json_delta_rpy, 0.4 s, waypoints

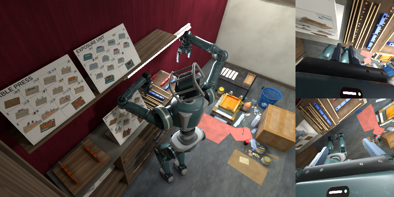R 373 -239 498, 0 0 -100, 0 -100 0, 110. L 419 105 220, 0 0 -100, 33 -94 0, 24. Base. Camera -561 706 1430, 57 -35 -74, -54 -84 -1

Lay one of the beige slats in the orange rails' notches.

{"right": {"position": {"x": -0.2, "y": 0.5, "z": -0.2}}, "left": {"position": {"x": -0.9, "y": 1.2, "z": 0.4}, "rotation": {"roll": 0.3, "pitch": -0.1, "yaw": 0.0}}, "base": {"forward": 15.3, "left": -34.7, "turn_left": -0.1}}
